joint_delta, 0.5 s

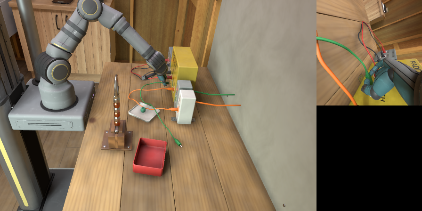R joints -44 35 -43 106 88 53 -150, 522 167 47, 43 1 -90, 0 100 0, 2, tips 15 29 90, 15 50 92, 5 38 52. Torso joints 518. Base. Camera 375 -840 644, 10 81 -58, 99 -6 8

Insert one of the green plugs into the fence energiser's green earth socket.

R525522509465497526474498t501511494i502490495m500500500 B500500500
